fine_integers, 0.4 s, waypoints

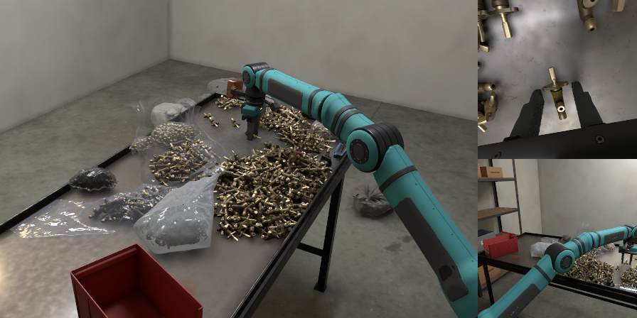R 971 -531 12, 0 0 -100, -3 100 0, 38. Camera 310 989 792, 37 -80 -47, -89 -45 5
97146,-53092,1213,-424,31406,52,3773

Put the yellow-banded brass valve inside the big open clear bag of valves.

97092,-53099,1254,-420,31400,46,0
